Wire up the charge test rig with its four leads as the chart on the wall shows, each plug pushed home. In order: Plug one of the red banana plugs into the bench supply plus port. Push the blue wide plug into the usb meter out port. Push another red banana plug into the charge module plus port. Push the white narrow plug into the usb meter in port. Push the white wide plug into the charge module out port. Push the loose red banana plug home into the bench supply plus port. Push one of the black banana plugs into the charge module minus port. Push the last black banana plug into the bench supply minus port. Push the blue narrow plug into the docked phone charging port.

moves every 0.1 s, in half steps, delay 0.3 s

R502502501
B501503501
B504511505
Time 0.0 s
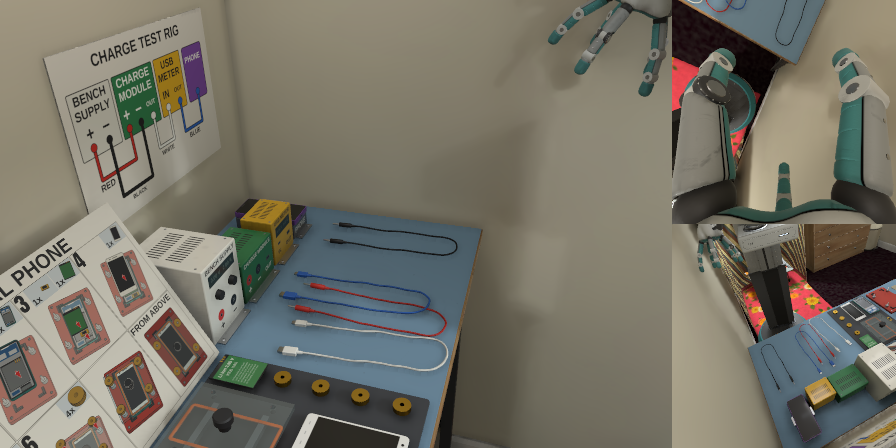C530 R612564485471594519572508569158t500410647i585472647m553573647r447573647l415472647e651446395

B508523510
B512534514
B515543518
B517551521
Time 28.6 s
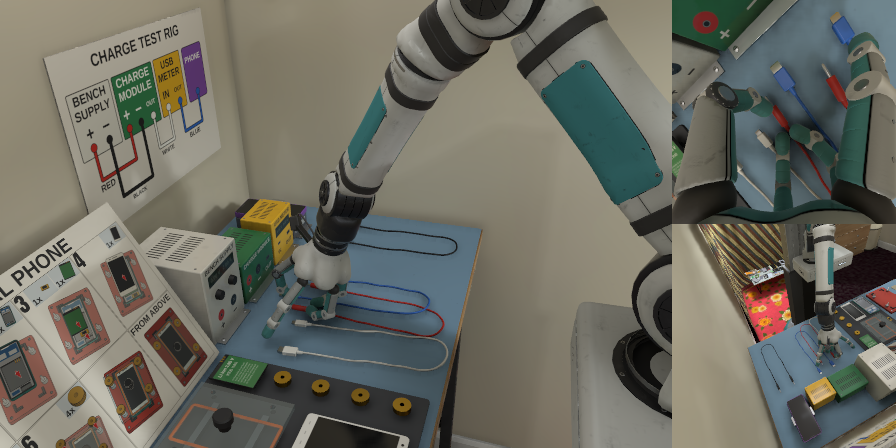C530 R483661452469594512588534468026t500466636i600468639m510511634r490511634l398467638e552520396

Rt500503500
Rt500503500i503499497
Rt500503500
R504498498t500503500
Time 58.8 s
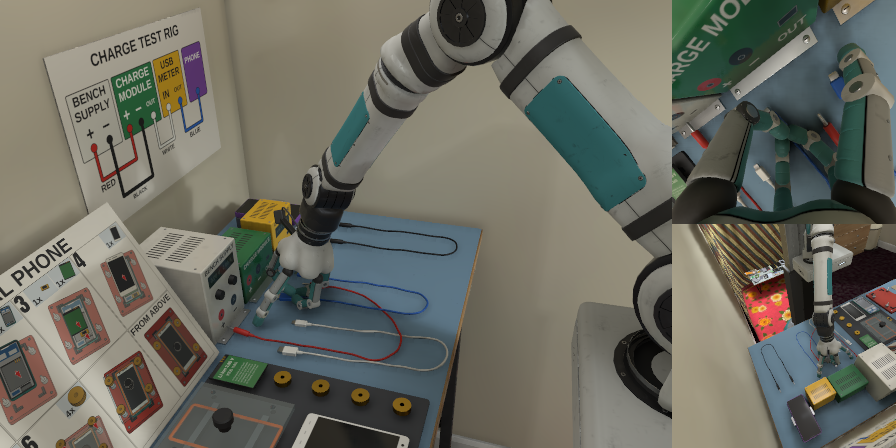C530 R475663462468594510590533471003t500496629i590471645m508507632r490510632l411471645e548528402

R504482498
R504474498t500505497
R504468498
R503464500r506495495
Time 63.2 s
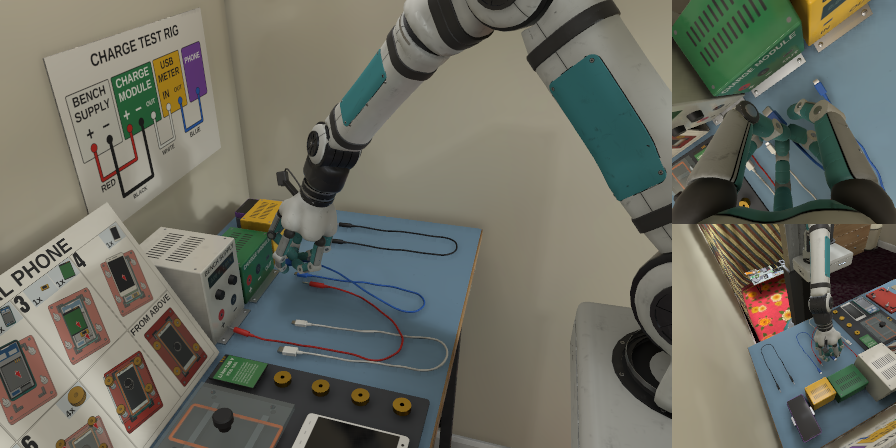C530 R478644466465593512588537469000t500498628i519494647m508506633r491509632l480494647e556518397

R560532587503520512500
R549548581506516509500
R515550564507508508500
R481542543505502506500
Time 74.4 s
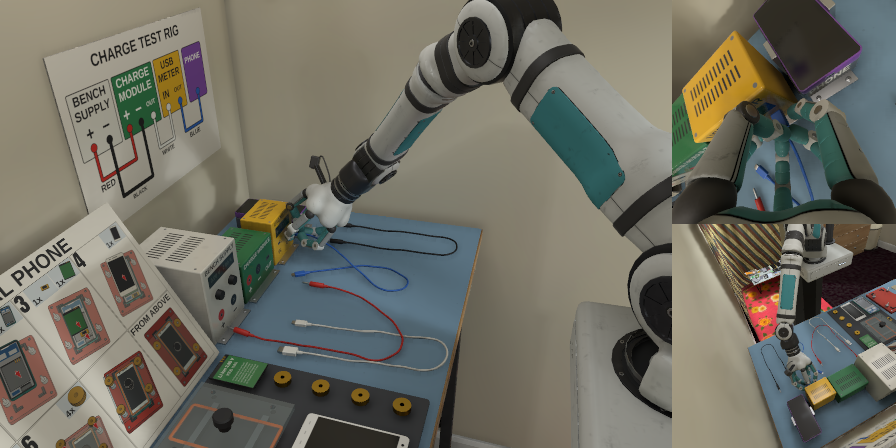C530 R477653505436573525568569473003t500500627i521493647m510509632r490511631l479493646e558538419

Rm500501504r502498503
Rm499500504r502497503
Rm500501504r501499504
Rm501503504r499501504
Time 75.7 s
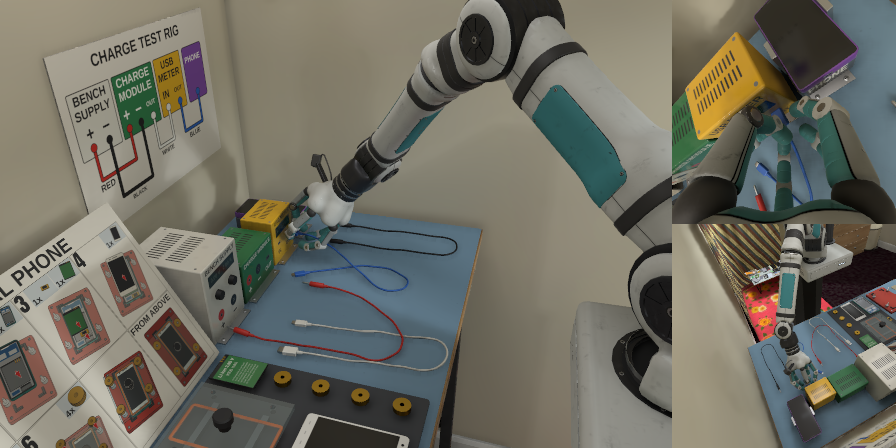C530 R478652505436573525568569473023t500502625i523492647m516523646r483523646l477493647e559537419

R550472480
R534486485
hold
hold
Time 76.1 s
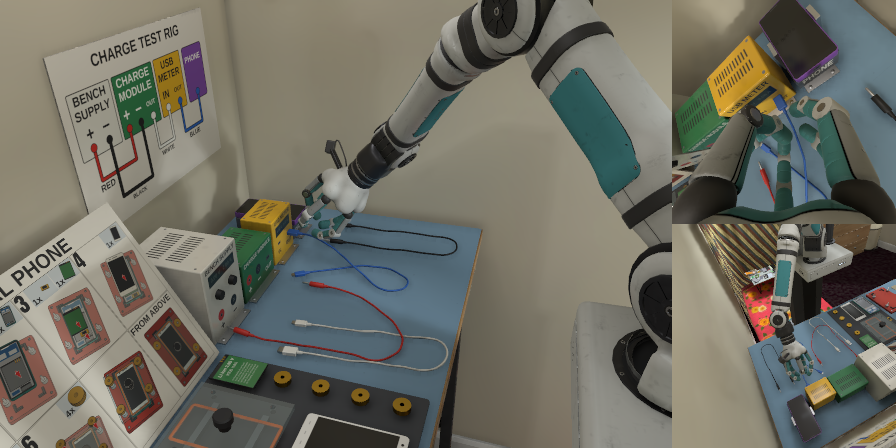C530 R486643502436573525567569473023t500502625i523492647m516523646r483523646l477493647e564529415

hold
R510500480495500496500t500493504i531490506m498496491r502496491l469490506
R514500461492500491500t500479506i590471482m497495486r503496486l410471482
R516502442489500482500t500479506r502497488
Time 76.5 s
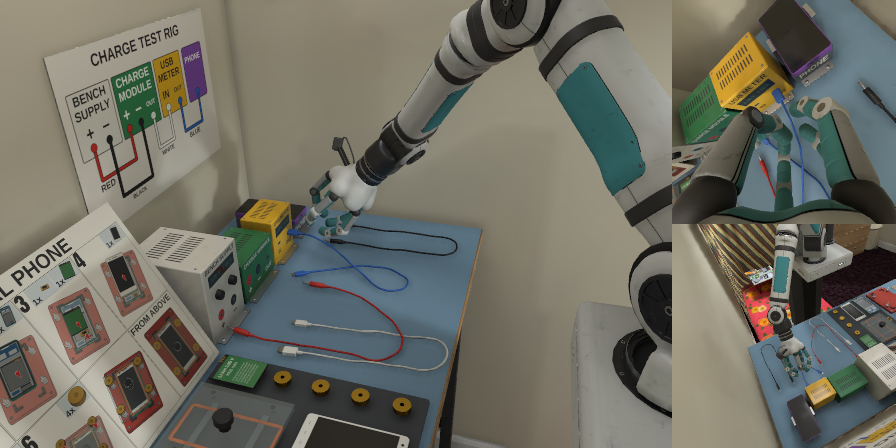C530 R489642501436573525568569473023t500502625i523492647m516523646r483523646l477493647e566527413

R515506426486500475500t500483504
R507512420487498468500i519494486
R498520419491498466500i506498495l494498496
R489526427495498469500t500498501l498499498
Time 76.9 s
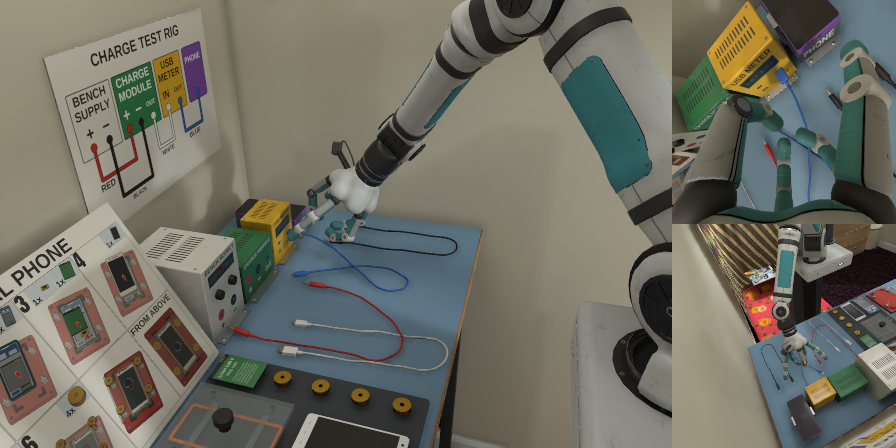C530 R491642492443580519574560468026t500482631i602467638m513518633r487518633l399467638e566523410

R485524439498496476500t500499500
R489520454496496485500
R497514468498496493500
R500510483
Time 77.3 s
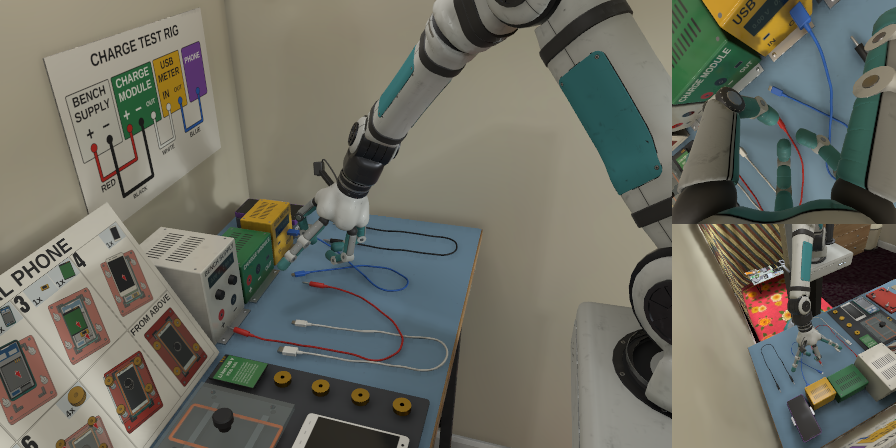C530 R490647475463592514586539467030t500477633i613463629m513518632r486519633l388464629e562519402

R502504494
hold
R504500498
hold
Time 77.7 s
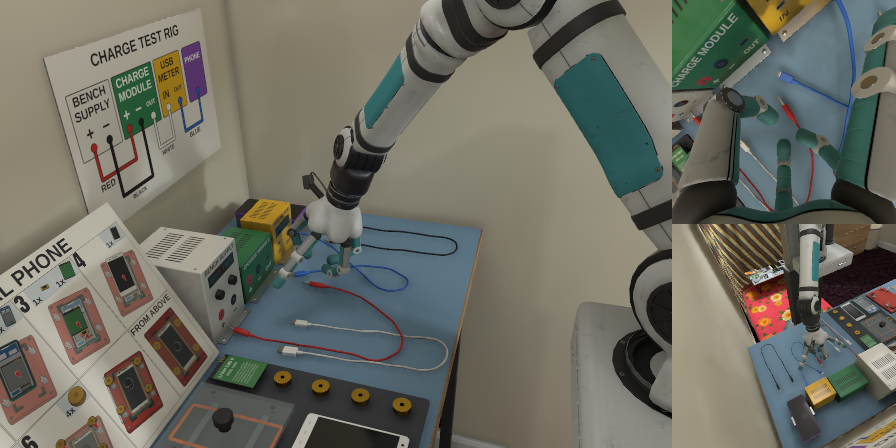C530 R488650470468594512588535468030t500477633i613463629m513518632r486519633l387464629e559519400

hold
R506500499
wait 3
R504524498
R501546498
R501552498
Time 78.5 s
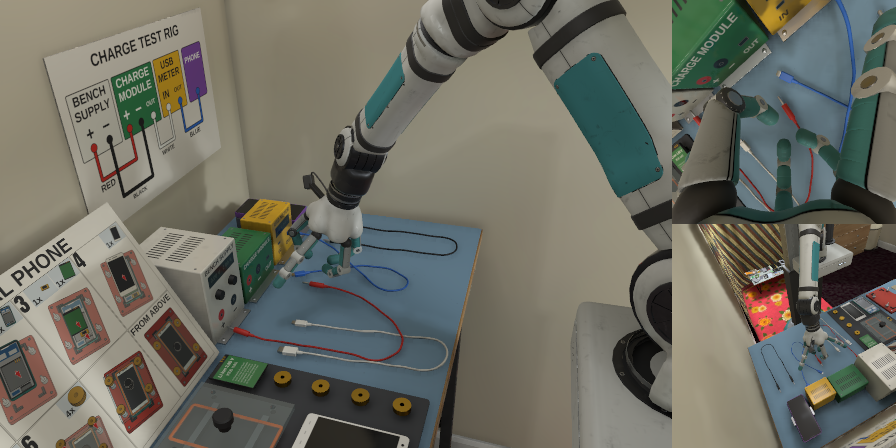C530 R488649470468594512588535468030t500477633i613463629m513518632r486519633l387464629e559519400

R501544498
R502532497
R504522498
R504512498
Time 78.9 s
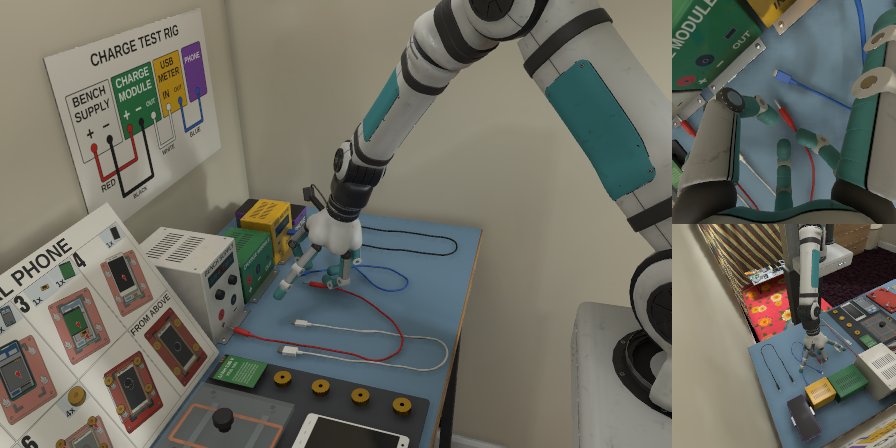C530 R488657470468594512588534468030t500477633i613463629m513518632r486519633l387464629e556523403

hold
hold
R504502498
R504504498
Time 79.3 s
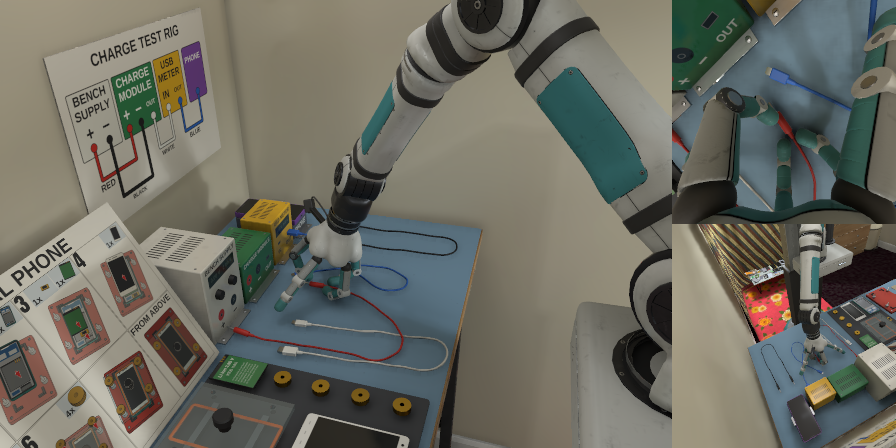C530 R488662470468594512588534468030t500477633i613463629m513518632r486519632l387464629e555525405

R504506498
R504506498
Rr500500501
R504506498m500501501
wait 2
Rt500504499m498498500r502498500
R504508498t500505500m497496500r503496500
R503508500499500502500t500505500
Rt500504500m497496500r503497500
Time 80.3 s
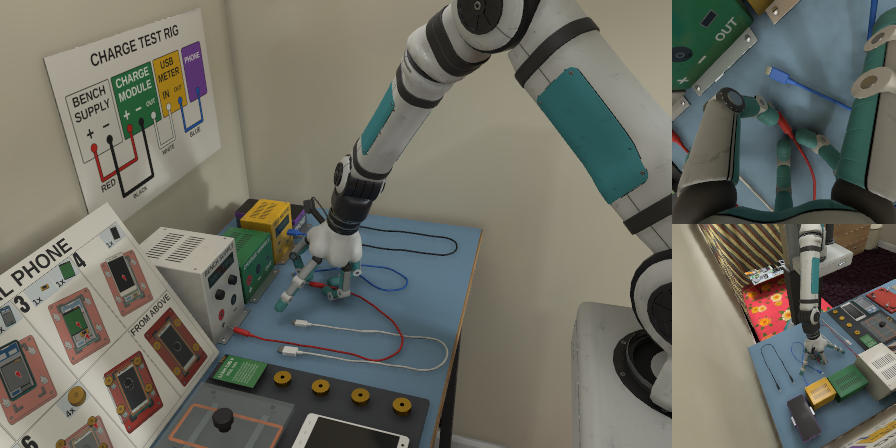C530 R488662470468594512588534468030t500477633i613463629m513518632r486518632l387464629e555526405

Rt500505500m497496500r503497500
Rt500505500m497497500r503497500
R502506497t500505500m497496500r503497500
Rt500505500m497496500r503497500
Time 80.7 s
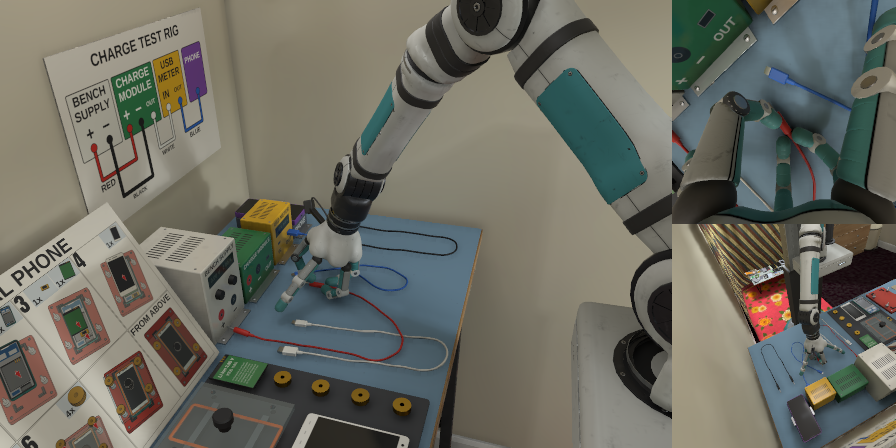C530 R488663470468594511588534468019t500483633i613463629m510514632r489514632l387464629e554526406

Rt500504501m499500500r500501500
Rt500504501m500501499
Rt500503501r500501499
Rt500503502
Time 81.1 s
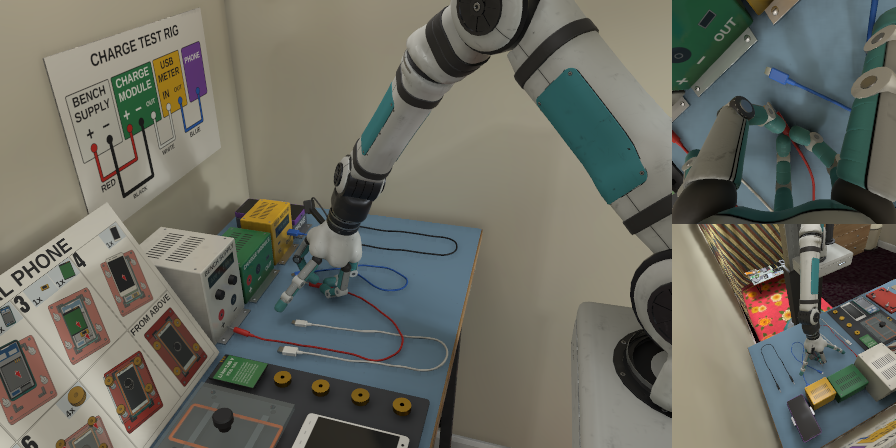C530 R488663470468594511588534468010t500489631i613463629m509511634r491512633l387464629e554526406

Rt500502502
Rt500502503
Rt500502503
hold
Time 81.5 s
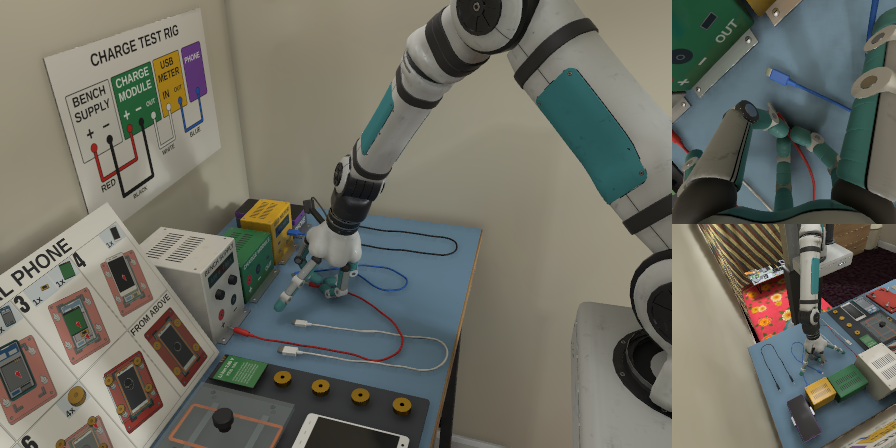C530 R488662470468594512588534468008t500495630i613463629m509512633r490513633l387464629e554526406

Rt500502504
Rt500498502m498498498r502498498l500500501
Rt500500499i497501503m496495496r504495496l502500502
Rt500503497i494502505m493492493r506492494l505502505
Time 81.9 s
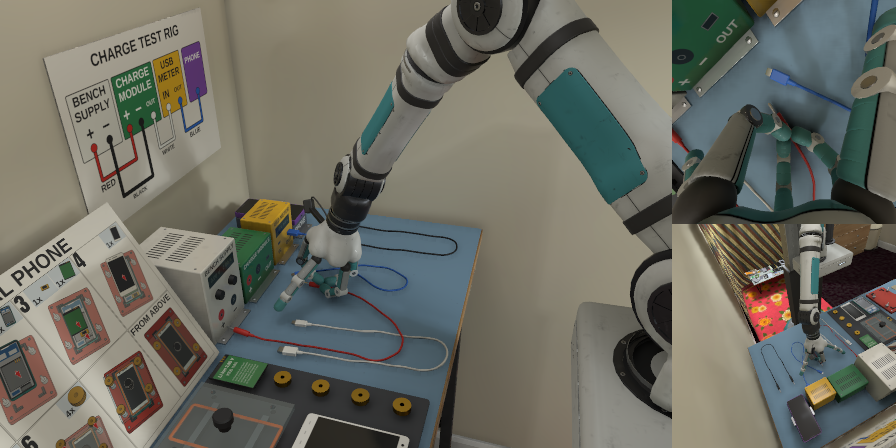C530 R488662470468594512588534468006t500500629i613463629m510513633r490513633l387464629e554526405

Ri493502506m493492494l506502505
R504506498i494502505l506502505
R504508498i494502505r507495495l506502505
Ri494502505l506502505
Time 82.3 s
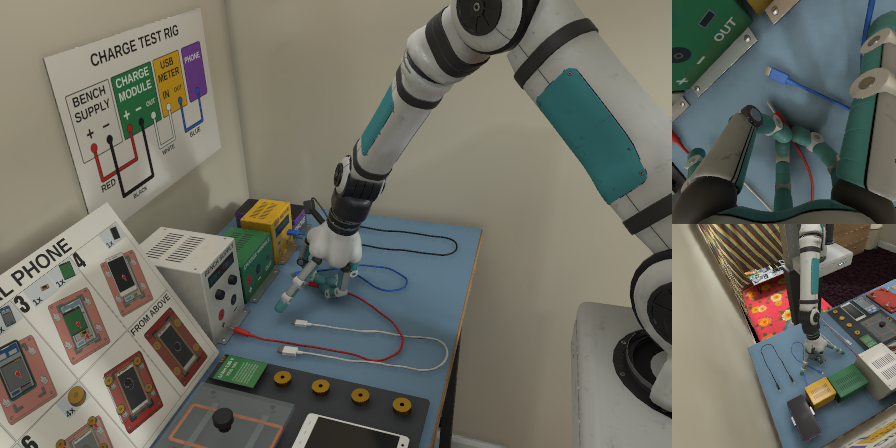C530 R488663470468594512588534468004t500501628i609465633m509511632r490510632l390464631e554526406

Ri494502505l506502504
Rl506502504
Rl507502504
Rl507502504
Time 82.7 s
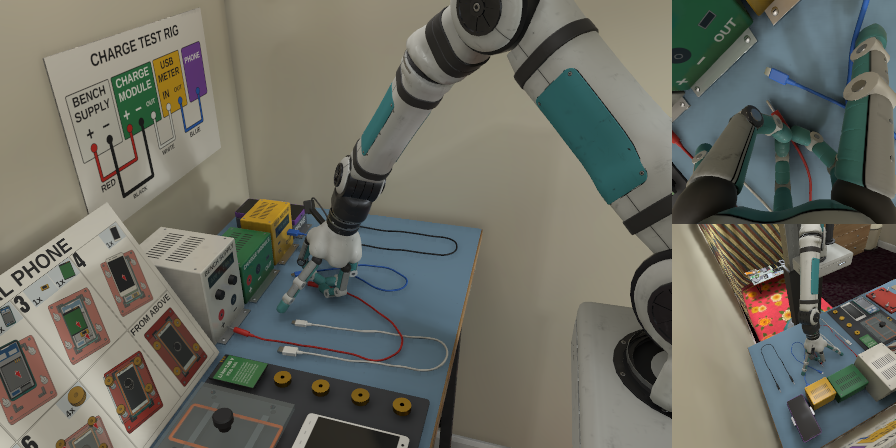C530 R488663470468594512588534468003t500501628i603467638m509510632r490510632l397467637e554526406

Rl507502504
Rl507502503
Rl505502503
hold
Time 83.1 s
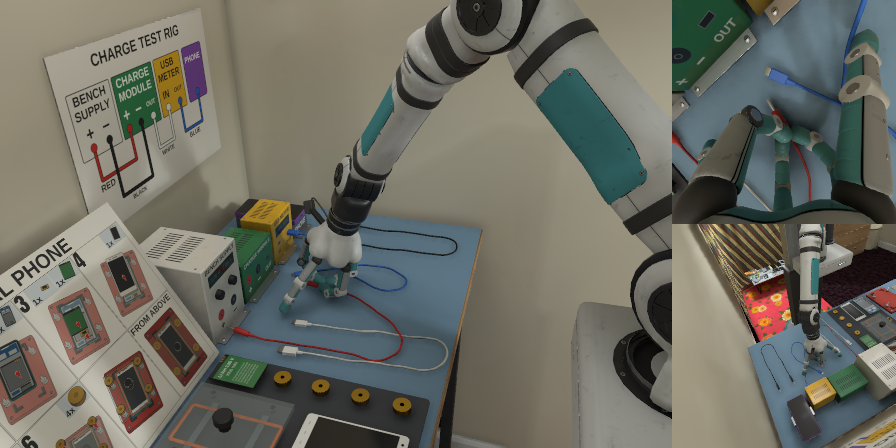C530 R488663470468594512588534468003t500501628i600467640m509510632r490510631l405469642e554526406

Rr506495495
hold
hold
R504502498
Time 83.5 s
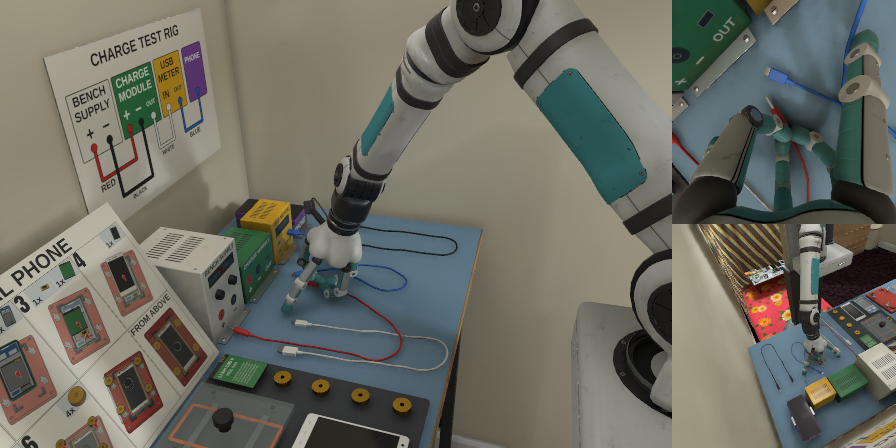C530 R488663470468594512588534468002t500501628i600467640m509510632r490509631l410471645e554526406

R504496498499498502500
R504488498
R504480498
R504474498
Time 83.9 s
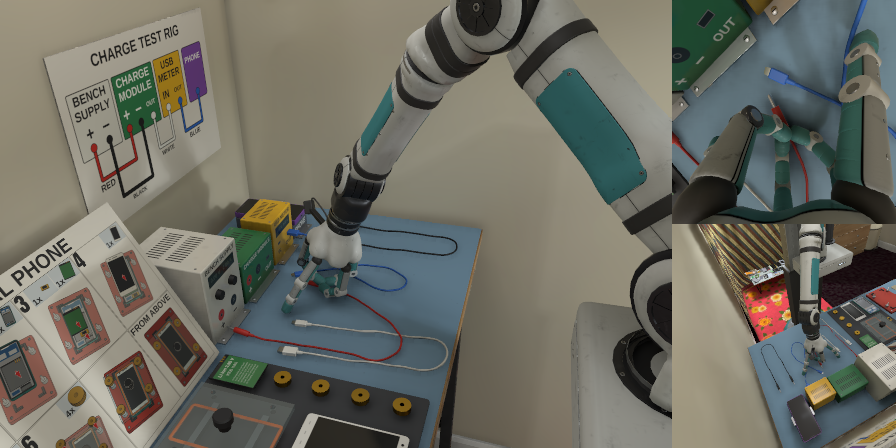C530 R488663470468594511588534468002t500501629i600468640m509510632r491509631l411471645e554526406

R504470498
R503466500
R503462500
R504460498
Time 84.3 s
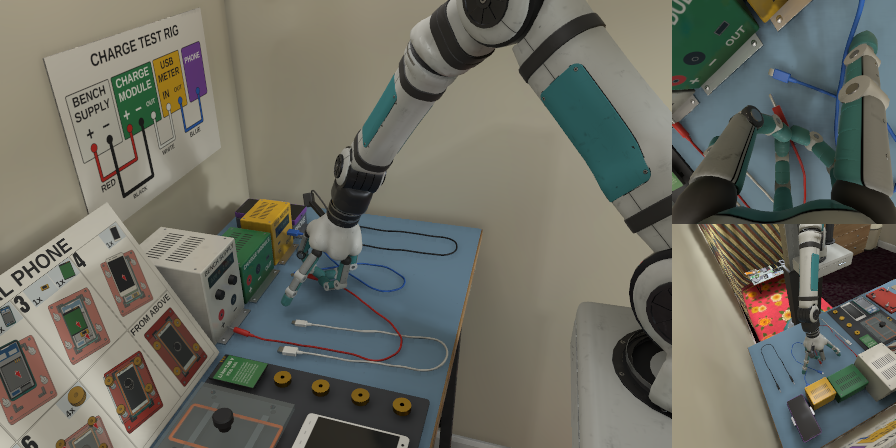C530 R488658470468594511588534468002t500501629i600468640m509510632r491509631l411471645e556524404

R504462498
R504476498
hold
hold
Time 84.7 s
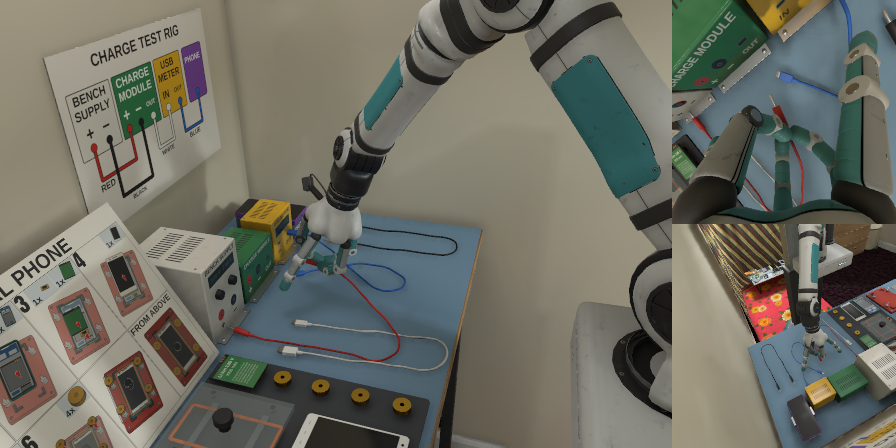C530 R488650470467594511588534468002t500501629i600468640m509510632r491509631l411471645e558520401

hold
Ri503499498l500500499
Ri502499498l504501502
Ri492502505l509503504
Ri492503505l509503504
Ri492503505l509503503
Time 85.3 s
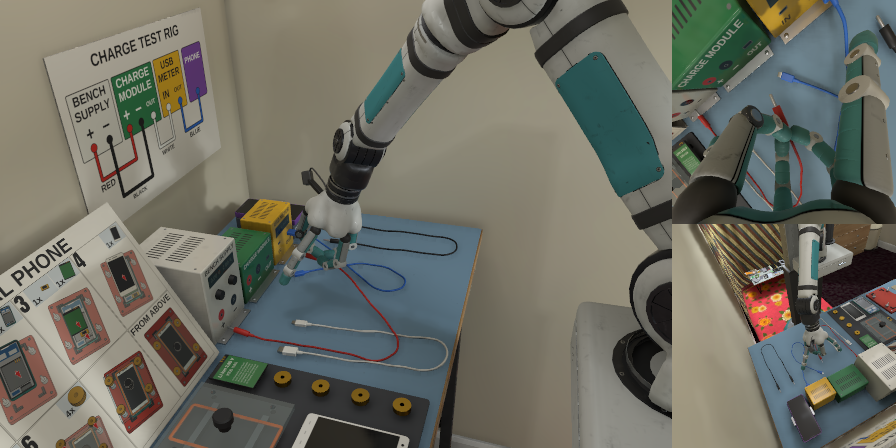C530 R488647470468594511588534468002t500501629i601468640m509510632r491509631l411471645e559518400

Ri491503505l509503503
Ri491503504l509503503
Ri491503504l509503502
Ri491503504l509503502
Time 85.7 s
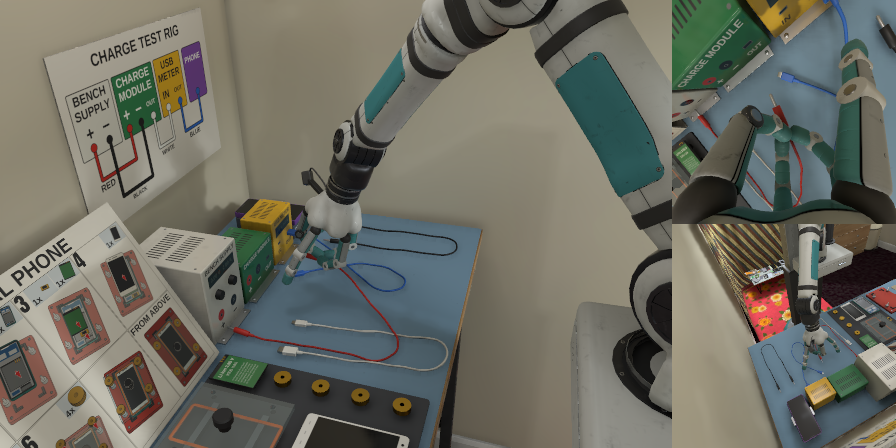C530 R488648470467594511588534468002t500501629i593470644m509510632r491509631l421475649e559518400

Ri491503503l509503502
Ri491503503l509503501
Ri491503503l510503501
Ri478507504l522507500
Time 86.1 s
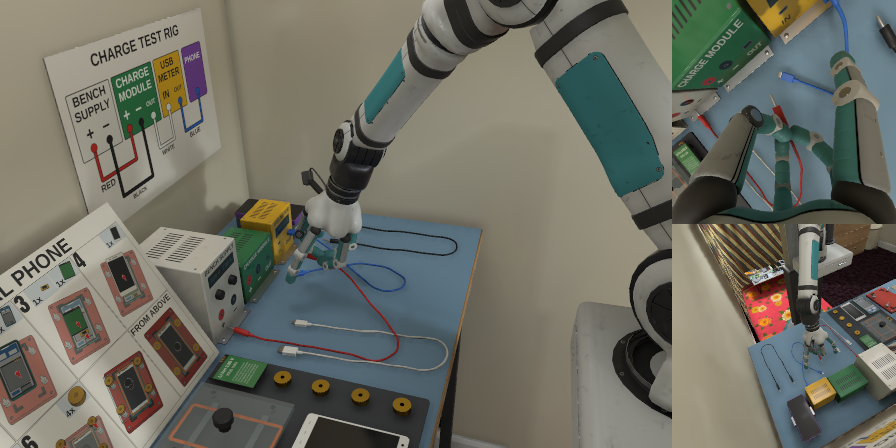C530 R488648470467594511588534468002t500501629i582474649m509510632r491509631l431478652e559518400

R503498500i478507504l522507500
R503494500i478507502l522507498
R504494498i478507500l521507496
R502494497i478507498l521507495
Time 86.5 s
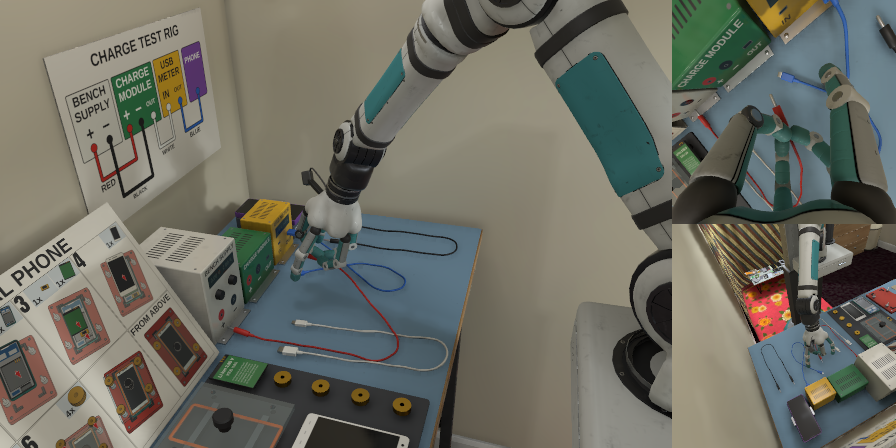C530 R488648470468594511588534468002t500501629i566479654m509510632r491509631l448483654e559518400

R502494497t500505496i478507497l518506495
R504492498i479506495l512504496
Ri484505495
Ri488504495
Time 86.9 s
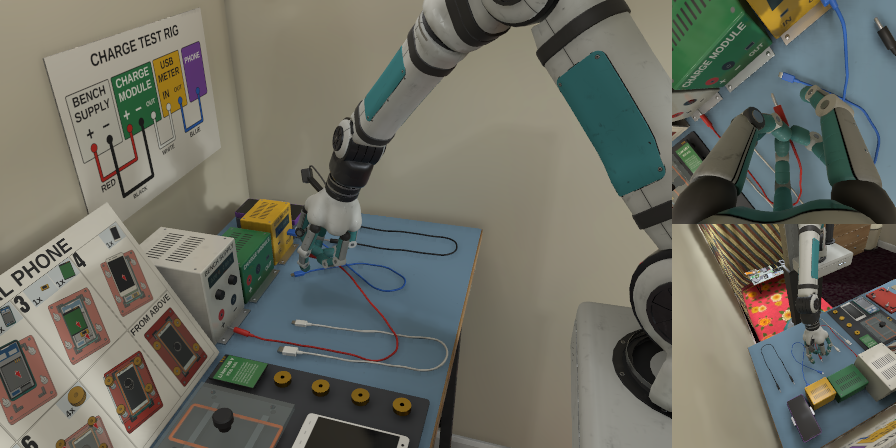C530 R488646470467594511588534468002t500500629i539488654m509510633r491509631l474492650e560518399

Ri493502496
hold
R502502497
R496504485500496503500
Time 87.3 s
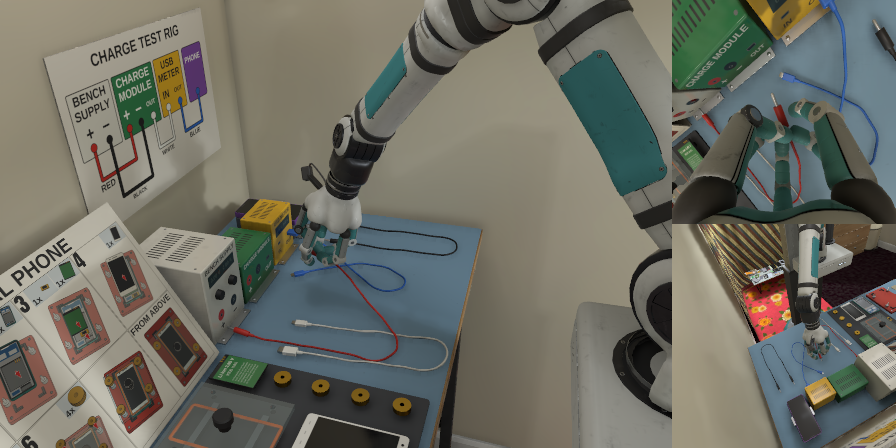C530 R488645470467594511588534468003t500503628i520493648m509510633r490509631l482494647e560517399

R489510467499492504500
R479516447501488508500
R472520437503484512500
R466528445504484511500
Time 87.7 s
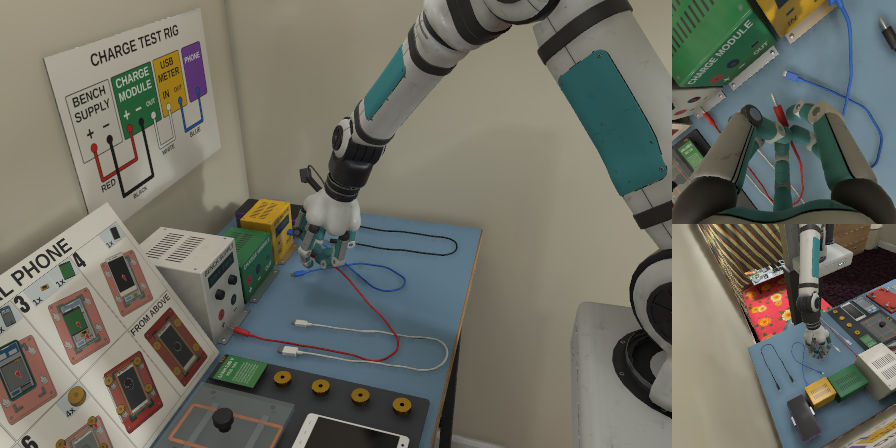C530 R487646468466594511589535470003t500503628i517494647m509509633r490509631l482494646e560517398

R467532463504488508500
R473530483501492506500
R481524498
R490514503500498503500
